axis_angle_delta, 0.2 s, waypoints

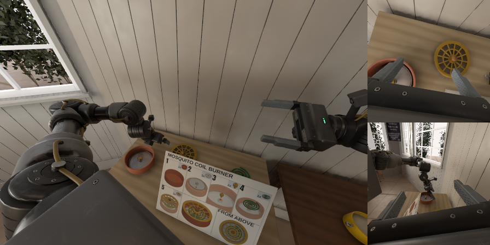R 463 9 488, -23 97 -7, 92 24 30, 110. L 432 432 171, 50 12 -86, 23 -97 0, 110. Camera 121 48 694, 64 43 -64, 56 -83 0

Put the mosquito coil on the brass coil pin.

right position: 0.0 0.0 0.0
left position: 4.9 -7.2 3.4; rotation: -0.01 0.15 -0.99 10.6
